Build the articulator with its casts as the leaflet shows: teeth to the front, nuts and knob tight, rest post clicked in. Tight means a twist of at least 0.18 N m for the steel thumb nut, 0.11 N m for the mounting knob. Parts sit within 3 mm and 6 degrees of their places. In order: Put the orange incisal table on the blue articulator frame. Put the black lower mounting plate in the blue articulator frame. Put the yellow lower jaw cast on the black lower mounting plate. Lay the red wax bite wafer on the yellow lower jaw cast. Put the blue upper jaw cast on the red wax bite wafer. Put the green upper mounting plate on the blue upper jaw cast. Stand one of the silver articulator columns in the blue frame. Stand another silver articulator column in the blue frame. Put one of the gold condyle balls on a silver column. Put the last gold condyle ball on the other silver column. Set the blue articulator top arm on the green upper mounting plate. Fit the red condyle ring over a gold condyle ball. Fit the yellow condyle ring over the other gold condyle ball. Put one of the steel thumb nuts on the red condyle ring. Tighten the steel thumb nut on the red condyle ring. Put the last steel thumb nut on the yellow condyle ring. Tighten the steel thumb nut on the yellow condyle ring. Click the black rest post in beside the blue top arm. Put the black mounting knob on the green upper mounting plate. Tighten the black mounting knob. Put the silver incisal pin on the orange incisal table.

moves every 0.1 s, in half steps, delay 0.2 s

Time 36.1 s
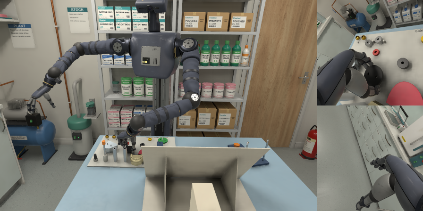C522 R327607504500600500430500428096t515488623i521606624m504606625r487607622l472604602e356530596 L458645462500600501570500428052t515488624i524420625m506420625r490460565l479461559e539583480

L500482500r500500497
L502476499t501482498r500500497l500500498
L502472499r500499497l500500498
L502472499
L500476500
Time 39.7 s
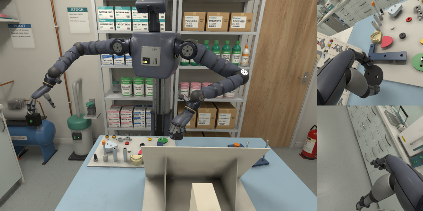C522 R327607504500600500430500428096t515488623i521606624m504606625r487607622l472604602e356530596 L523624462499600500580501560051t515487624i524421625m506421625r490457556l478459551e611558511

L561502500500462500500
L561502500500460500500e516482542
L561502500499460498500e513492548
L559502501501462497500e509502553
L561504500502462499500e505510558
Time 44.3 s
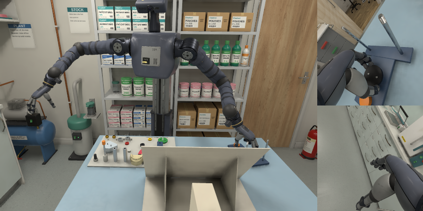C522 R327607504500600500430500428096t515488623i521606624m504606625r487607622l472604602e356530596 L611645460501600500415501553051t514487624i525421625m505421625r490457556l478459551e602577551

L500506500
hold
hold
Lt501491500i499504500m500504500
L500500500t500501500i500501500m500501500
L500498500t500502500i500499500m500499500
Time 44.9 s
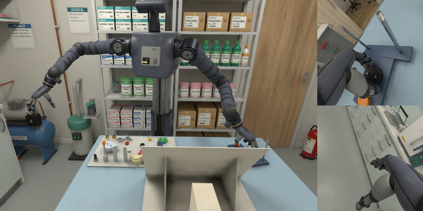C522 R327607504500600500430500428096t515488623i521606624m504606625r487607622l472604602e356530596 L611646460501600500415501553051t514487624i525421625m505421625r490457556l478459551e602577551

L500494500t500502500i500497500m500497500
L493482500t500503500i500496500m500496500e507490500
L480470498500502500500t500507500i500492500m500492500r500501502l500501501
L456462494500506500500t500514500i500485500m500485500r500503503l500501504
L433460489500510500500t501511500m501487500r500502506l500501503
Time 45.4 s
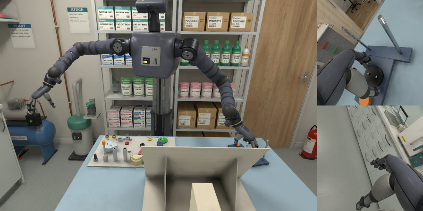C522 R327607504500600500430500428096t515488623i521606624m504606625r487607622l472604602e356530596 L610643460501600500415501553059t514491624i524417625m505417625r490457556l478459551e602577551

L410462487500514500500i499493500r500501504l501501505e499508482
L396466483500516500500l501501504e495514473
L389472483501516502500r500500502l501501504e487522463
L389476483501516502500r500500502l500500502e480528459
L387482484501516502500r500500502e473532456
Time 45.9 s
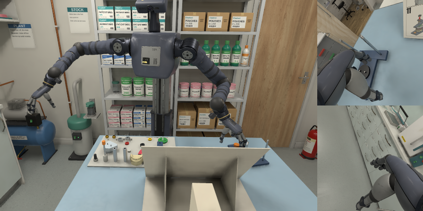C522 R327607504500600500430500428096t515488623i521606624m504606625r487607622l472604602e356530597 L588634457501600500422501562086t515504624i524403626m506403625r490460562l479461558e602578548

L387484484500516500500r500500502l500500501e465536451
L387486484500516500500r500500502e459540448
L386488482501518502500e452540447
L386490482501518502500e443540448
L387492484500516500500e437538450
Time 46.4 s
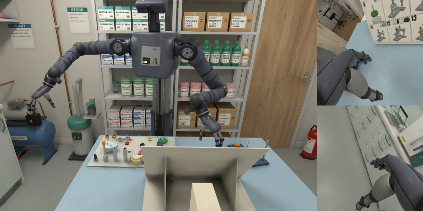C522 R327607504500600500430500428096t515488623i521606624m504606625r487607622l472604602e356530596 L561629454501600500430501572086t515504624i524403626m506403625r490460565l478461560e594587535

L387494484500516500500e432534450
L387496484501516502500e428530450
L386498482501518502500e425526454
L385500484501518502500e424522455
L386500485498516501500e421518459
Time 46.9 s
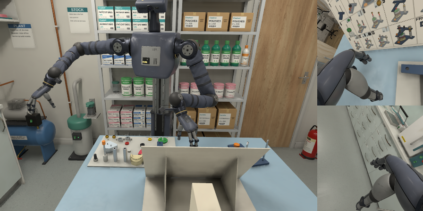C522 R327607504500600500430500428096t515488623i521606624m504606625r487607622l472604602e356530596 L528627449501600500444500583086t515504624i524403626m506403625r490460566l478461560e576596522

L387502484498516501500e421512462
L387506484501516502500e420508464
L387510484501516502500e419502467
L387514484498516501500e421498471
L390518485498516501500
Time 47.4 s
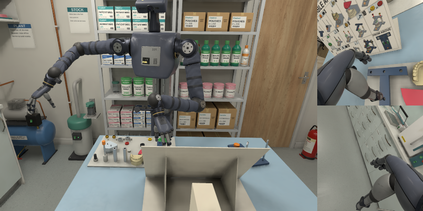C522 R327607504500600500430500428096t515488623i521606624m504606625r487607622l472604602e356530596 L497628445501600500457500590086t515504624i524403626m506403625r490460566l478461560e555601511

L403528486501516502500
L420534488501512502500
L449534493498508501500
L476528498498504501500
L496516500
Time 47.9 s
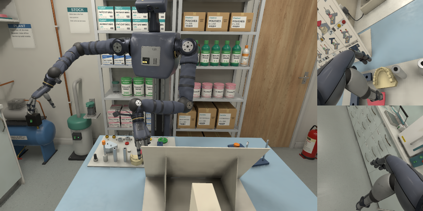C522 R327607504500600500430500428096t515488623i521606624m504606625r487607622l472604602e356530597 L472635442501600500469500595086t515504624i524403626m506403625r490460566l478461560e535599505

L500506500
hold
hold
L503512501t500495500i500503500m500504500
L503524501t500494500i500504500m500505500
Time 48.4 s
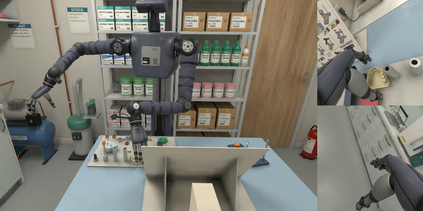C522 R327607504500600500430500428096t515488623i521606624m504606625r487607622l472604602e356530596 L470638442500600500470500595086t515504624i524403626m506403625r490460566l478461560e533599505

L503530501t500494500m500505500
L501528502t500494500i500503500m500505500
L501522502t500494500i500503500m500505500
L500514500t500495500i500503500m500505500
L499508498t500495500i500503500m500505500
